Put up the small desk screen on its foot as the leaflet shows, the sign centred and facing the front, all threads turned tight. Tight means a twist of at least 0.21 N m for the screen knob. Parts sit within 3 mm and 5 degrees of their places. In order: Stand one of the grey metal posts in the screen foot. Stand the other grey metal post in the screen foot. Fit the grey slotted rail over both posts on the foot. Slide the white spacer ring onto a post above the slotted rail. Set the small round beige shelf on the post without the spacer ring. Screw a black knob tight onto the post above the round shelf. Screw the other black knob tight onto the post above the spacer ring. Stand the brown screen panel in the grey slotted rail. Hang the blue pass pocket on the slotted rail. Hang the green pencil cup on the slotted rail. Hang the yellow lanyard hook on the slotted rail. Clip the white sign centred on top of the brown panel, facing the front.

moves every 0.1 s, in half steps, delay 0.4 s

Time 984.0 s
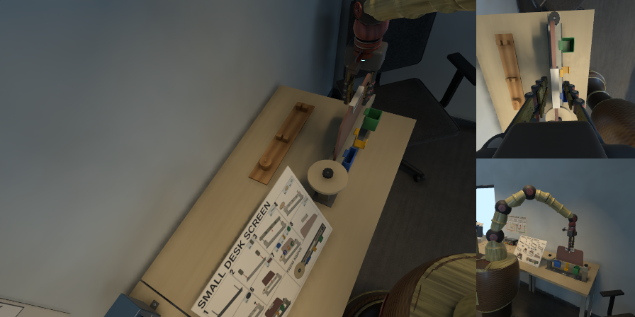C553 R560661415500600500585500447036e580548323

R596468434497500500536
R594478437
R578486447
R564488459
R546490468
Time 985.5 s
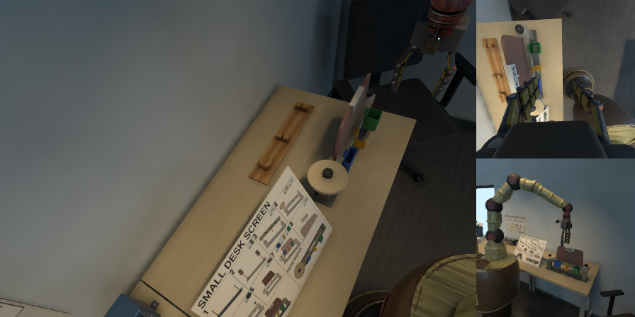C553 R590641397500600500585500447080e593533300

hold
hold
hold
hold
hold
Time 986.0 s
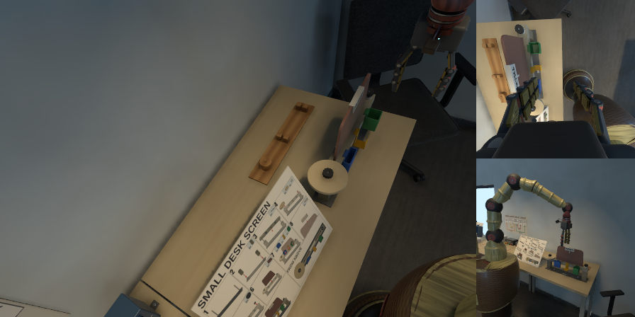C553 R590641397500600500585500447080e593533300

hold
hold
hold
hold
hold
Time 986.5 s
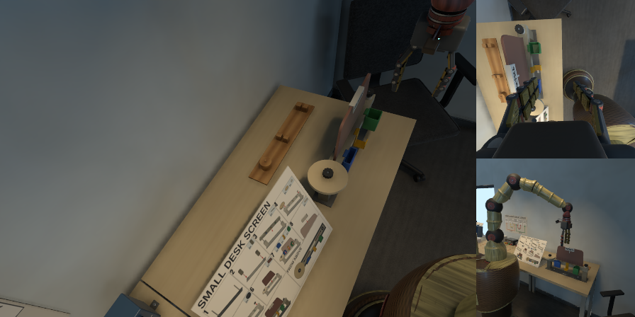C553 R590641397500600500585500447080e593533300

done
